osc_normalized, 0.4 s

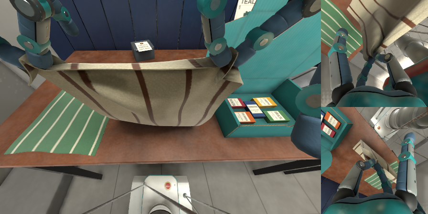R 250 -66 303, 0 0 -100, -4 100 0, 0, tips 0 -6 124, 81 0 120, 0 7 124, -75 0 122. L 246 117 302, -1 1 -100, 4 -100 -1, 0, tips 0 5 123, 76 0 122, 0 -7 123, -75 0 122. Base. Head 0 52. Camera 151 0 349, 61 0 -79, 0 -100 0

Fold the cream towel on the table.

[-0.057, -0.004, -0.086, 0.000, 0.000, 0.000, 1.00, 0.000, 0.000, 0.000, 0.000, 0.000, 0.000, 0.000, 0.000, 0.000, 0.000, 0.000, 0.000, -0.056, -0.001, -0.091, 0.000, 0.000, 0.000, 1.00, 0.000, 0.000, 0.000, 0.000, 0.000, 0.000, 0.000, 0.000, 0.000, 0.000, 0.000, 0.000, 0.000, 0.000, 0.000, 0.000, 0.000]
